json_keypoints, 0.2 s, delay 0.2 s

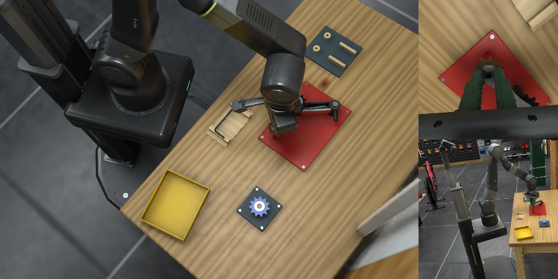R 444 -49 96, 0 0 -100, -51 86 0, 15. Camera 494 -456 1109, -18 31 -94, 96 28 -9
{"arm": {"points": [444.2, -48.8, 215.8, 453.3, -63.7, 95.8, 435.6, -33.7, 95.8]}}

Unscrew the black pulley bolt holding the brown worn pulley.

{"arm": {"points": [443.8, -48.3, 216.1, 437.7, -64.8, 96.1, 450.0, -32.2, 96.1]}}
